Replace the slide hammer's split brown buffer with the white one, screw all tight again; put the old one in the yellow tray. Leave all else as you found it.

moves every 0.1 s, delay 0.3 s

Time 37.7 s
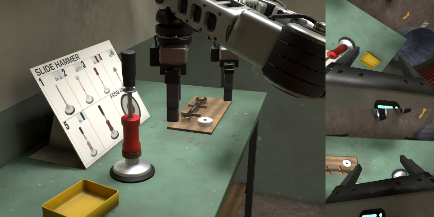C520 R541587524500600500493500400110e576542586 L504570446500600500493500400110e544532388

hold
R500497500 L500497500
R500491500e500491500 L500491500e500491500
R500483500e500482500 L500482500e500482500
R500477500e500478500 L500476500e500478500
R500474500e500477499 L500474500e500477501
R500477500e500478500 L500478500e500478500
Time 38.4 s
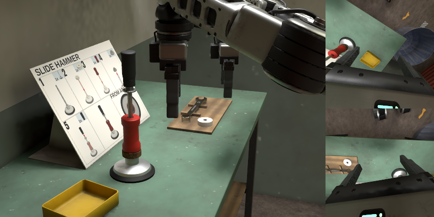C520 R541583524500600500493500400110e577538586 L504565446500600500493500400110e544528388

R500480500e500479500 L500480500e500479500
R500483500e500481500 L500483500e500481499
R500489500e500486501 L500489500e500486499
hold
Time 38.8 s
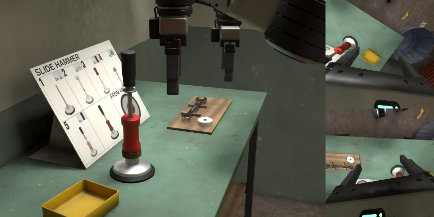C520 R541572524500600500493500400110e576528586 L504555446500600500493500400110e544518389

hold
R500500500
hold
hold
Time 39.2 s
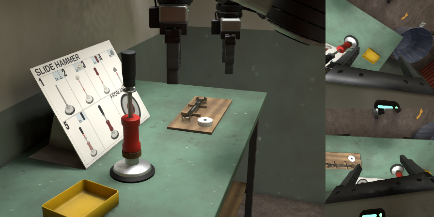C520 R541570524500600500493500400110e577525586 L504552446500600500493500400110e544515388

L500500500 B504500496
B516500486
B532499472
L496502502 B545498461
B549498458
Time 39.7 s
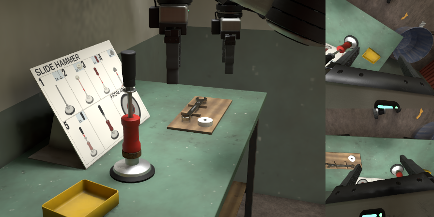C520 R541569524500600500492500400110e576525586 L504552446500600500492500400110e543515389

R500501501 B545499461
B534499470
B518500484
R501499499
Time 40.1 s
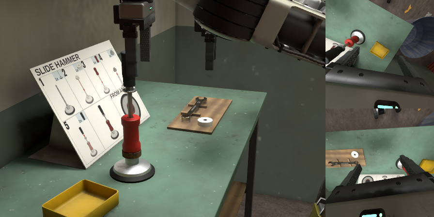C520 R529570535500600500482500402110e572525593 L484553462500600500482500402110e518515400

L503498498
hold
hold
hold
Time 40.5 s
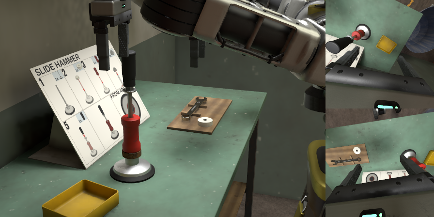C520 R523570542500600500476500403110e569525597 L474553471500600500476500403110e504515408

hold
R500499499500501500500
R498498498500506500500 L500501499500498498500
R495495496500513500500 L500501498499495495500
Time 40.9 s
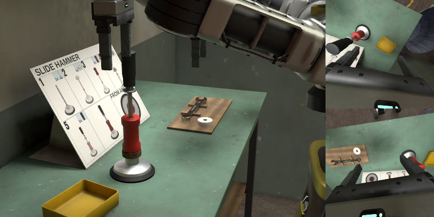C520 R524570542500600500476500403110e570525597 L475552471500600500476500403110e505515407

R492490493500524500500 L501502497498491492500
R488486490500534500500 L502503496498488489500e500496507
R485484488500542500500 L502504495499484485500e499498507
R484482486500547500500 L502504495500480482500e497505506
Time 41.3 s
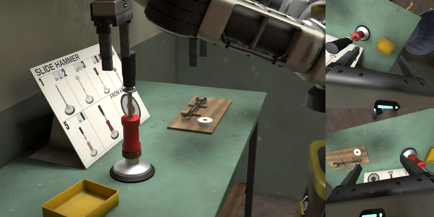C520 R523569541500600500466500406110e568524596 L475552470503600499480500402110e505515408

R483480485500548500500 L502505495501478480500
R483480485500548500500e488480483 L502504495503478479500
R483481486500549501500e490479482 L502504496505478480500
R483481485500549501500e490480481 L501504497506478480500
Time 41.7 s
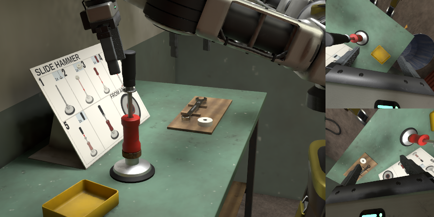C520 R516560535500600500413500450110e560516589 L476554468529596503508500400110e503517411

R483481485499549500500e490481480 L501507500508478481500
R483481486500549500500 L501511504510478482500
R483482486500549500500 L501515507511478482500
R482484484500549500500 L500519510513478483500
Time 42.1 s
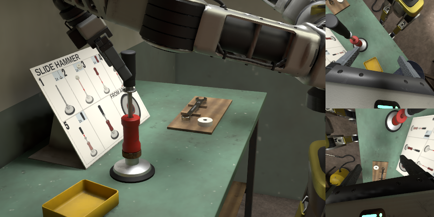C520 R509553529500600500401500514110e557509582 L476556467551584521538500407110e502522409

R481487483500548501500 L500524514515478485500
R480489483500548501500e492484473 L500526516516478486500
R479492482500549500500 L500527516516478488500
R479493482500549500500 L499528516517478489500
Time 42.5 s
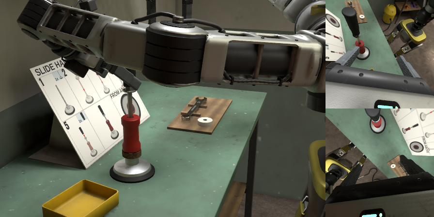C520 R502545522501600500437501578110e552502572 L477562470559562552567500425110e503534399

R478494481500548500500 L498528515519478491500
R478494481500548500500 L497527514518479493500
R479495481500548500500 L497522512516482495500
R479497483500547501500 L498518509513485497500
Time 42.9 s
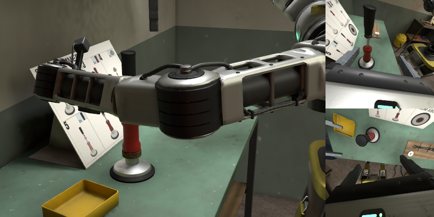C520 R492541514501600500507500600110e548496559 L476574477545534582588499452110e508548387

R482502486500540501500 L499513506509490498500
R486506488500531500500 L499508504506494499500
R491508493500519500500 L500503502503497500500
R496508497500509500500
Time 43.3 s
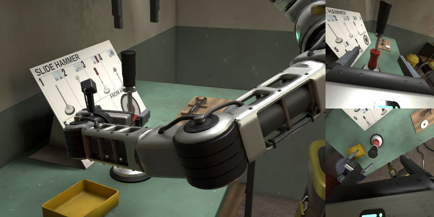C520 R483539506500600500572500569110e542495545 L475584482522509597598500478110e515562381

R499505499500504500500 L500500500
hold
hold
hold
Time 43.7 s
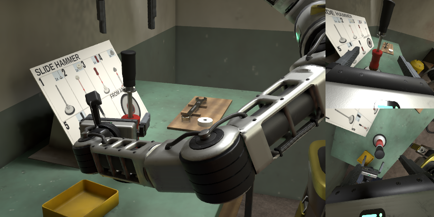C520 R478542503500600500591500541110e540497539 L475586483516504599599500484110e517566380

hold
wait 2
R500502500500507500460 L501502507500500500460
R500505501500515500460e503496499 L502504515500500500460
R500508502500527500460 L504508526500500500471
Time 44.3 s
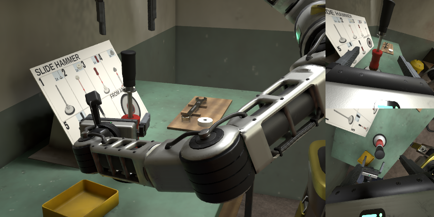C520 R478542503500600500591500541110e540497539 L475587483516504599599500484110e517566380

R500511501500538500488 L505511536
R499516502500544500500 L506511543
R499520502500545500500 L506509543
R500527502500537500500 L505506535e491505524
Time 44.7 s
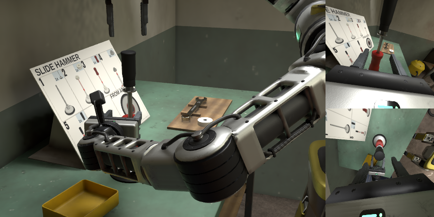C520 R478546503500600500600500502062e541496539 L477590494517504599599500483060e514569387

R500534501500526500500 L504503525
R500535500500514500500 L502501515
R500531500500505500500 L501501507
R500520500
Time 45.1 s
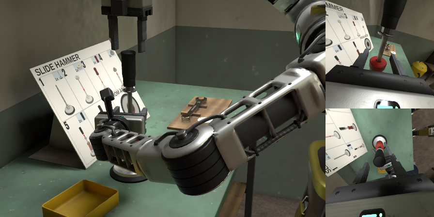C520 R478558504500600500586500449062e540497540 L479592510517503599599500483060e510572398

R500509500
R500503500500500500500 L500500500
hold
hold
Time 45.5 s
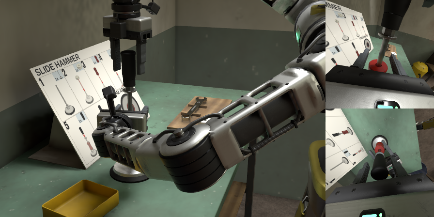C520 R478567504500600500584500445062e539499540 L479593511516504599599500484060e510573399

hold
R500500500500500500463 L500500500500500500460
L500500500500500500460
L500500500500500500460
R500500500 L500500500500500500480
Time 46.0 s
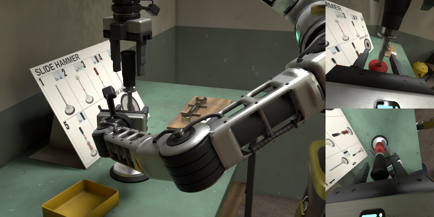C520 R478567504500600500584500445059e539499541 L479593511516504599599500484060e510573399

hold
hold
L500501500
L500504500
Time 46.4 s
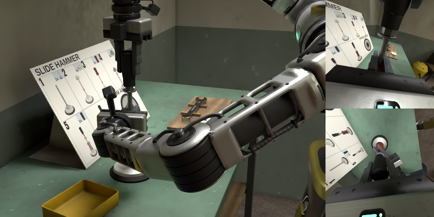C520 R478567504500600500584500445036e539499540 L479593511516504599599500484012e510573399

L500507500
L500510500
R500499500500488500500 L500512500
R500499500500467500500
R500498500500451500500
R500497500500446500500
R500497500500446500500
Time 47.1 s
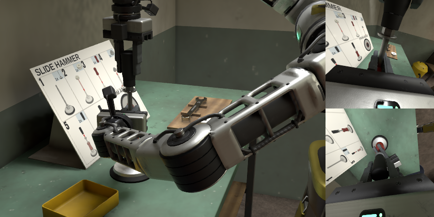C520 R478567504500600500594500465036e538500542 L479593511517503599599500483012e510573400

R500497500500447500500
R500497500500447500500e498505505
R500497500500447500500
R500497500500447500500
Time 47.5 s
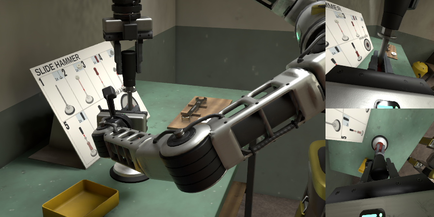C520 R478567504500600500590500543036e536504545 L479593511517503599599500483012e510573400

R500497500500447500500
R500497500500447500500
R500497500500447500500
R500497500500447500500
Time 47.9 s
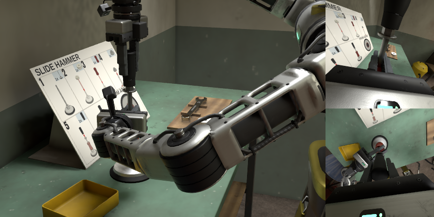C520 R478567504500600500541500591036e535507547 L479593511517503599599500483012e510573400

R500497500500446500500e499503502
R500497500500446500500
R500497500500447500500
R500497500500447500500
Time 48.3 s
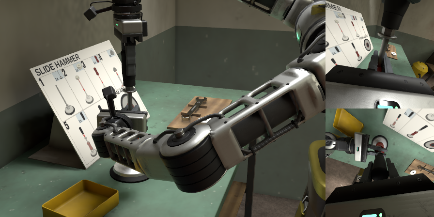C520 R478567504500600500454500589036e534511549 L479593511517503599599500483012e510573400

R500497500500447500500
R500497500500447500500
R500497500500447500500
R500497500500447500500
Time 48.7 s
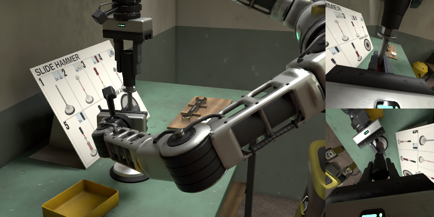C520 R478567504500600500404500528036e533514550 L479593511517503599599500483012e510573400

R500497500500447500500e500501501
R500497500500446500500
R500497500500446500500
R500497500500447500500
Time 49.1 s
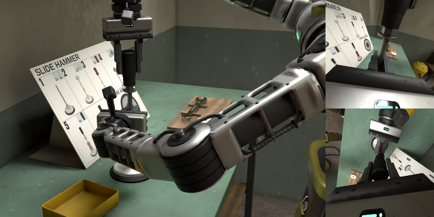C520 R478567504500600500413500451036e532517551 L479593511517503599599500483012e510573400

R500497500500447500500
R500497500500447500500
R500497500500447500500
R500497500500459500500
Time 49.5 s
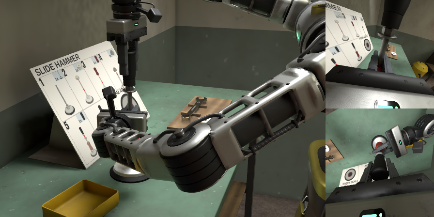C520 R478567504500600500475500403036e531519552 L479593511517503599599500483012e510573400

R500497500500480500500
hold
hold
R500497500500499500511
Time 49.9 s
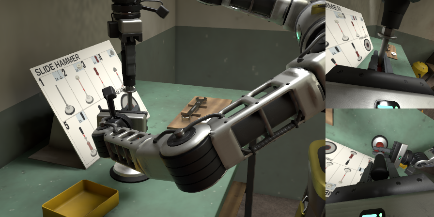C520 R478567504500600500530500405036e531521552 L479593511517503599599500483012e510573400

hold
R499498500500500500500
hold
R499501500500504500500
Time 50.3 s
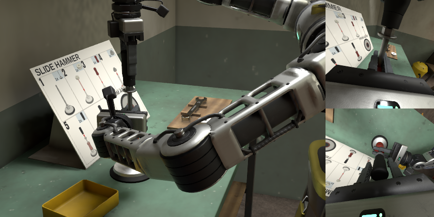C520 R478566504500600500533500405047e531521552 L479593511517503599599500483012e510573400

R499502501500523500500
R498502501500544500500e502495500
R498502501500552500500
R499502500499554500500
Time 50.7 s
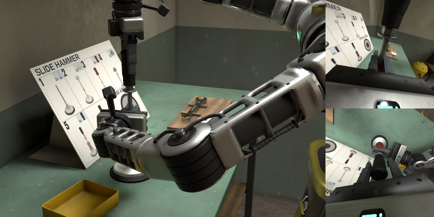C520 R478566504500600500518500402047e531520552 L479593511517503599599500483012e510573400

R499502500499554500500
R498501501500554500500e502493498
R498501501500554499500
R499501501500554499500
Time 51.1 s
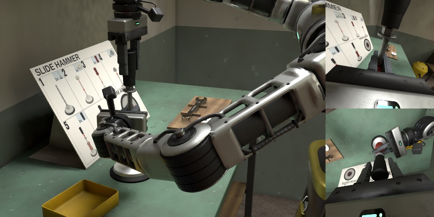C520 R478566503500600500449500414047e532519552 L479593511517503599599500483012e510573400

R499501500500555500500
R498501500500555501500
R499501501500554500500e503492499
R499500501499554500500
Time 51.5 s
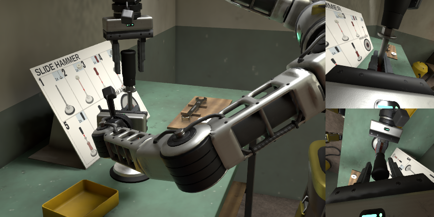C520 R478566504500600501400500490047e532516551 L479593511517503599599500483012e510573400

R498500500499554500500
R498501501500554500500
R499501501500554500500
R499501501500554500500e503490496
